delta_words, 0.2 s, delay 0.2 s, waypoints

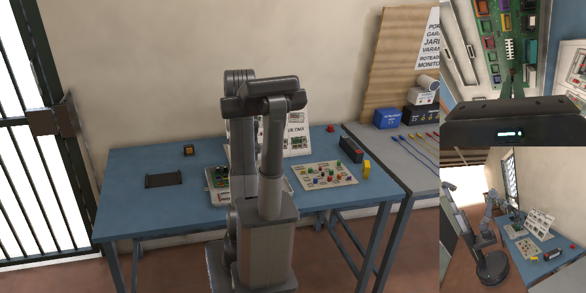R 105 893 1256, 0 100 0, -17 0 99, 4. Base. Camera 1771, -2 53 85, 100 3 0

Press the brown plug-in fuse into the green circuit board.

R right 1 down 4 tipaway 0 close 4 B500499500
